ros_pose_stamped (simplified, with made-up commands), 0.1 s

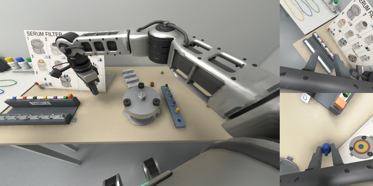R 495 56 68, 1 0 -100, 90 44 1, 24. L 460 312 315, 56 12 -82, 32 -94 8, 40. Base. Head -22 46. Camera 115 -30 383, 65 -26 -72, -37 -93 0
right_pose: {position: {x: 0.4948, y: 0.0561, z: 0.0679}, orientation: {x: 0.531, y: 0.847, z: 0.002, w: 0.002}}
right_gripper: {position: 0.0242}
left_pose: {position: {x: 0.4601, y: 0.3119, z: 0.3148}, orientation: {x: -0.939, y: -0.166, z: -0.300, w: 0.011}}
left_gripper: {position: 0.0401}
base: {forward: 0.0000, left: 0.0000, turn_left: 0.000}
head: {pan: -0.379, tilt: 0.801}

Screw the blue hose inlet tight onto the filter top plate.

right_pose: {position: {x: 0.4697, y: 0.0270, z: 0.1014}, orientation: {x: 0.345, y: 0.939, z: -0.001, w: 0.002}}
right_gripper: {position: 0.0003}
left_pose: {position: {x: 0.4600, y: 0.3120, z: 0.3148}, orientation: {x: -0.939, y: -0.166, z: -0.300, w: 0.011}}
base: {forward: -0.0001, left: 0.0000, turn_left: 0.000}
head: {pan: -0.376, tilt: 0.800}
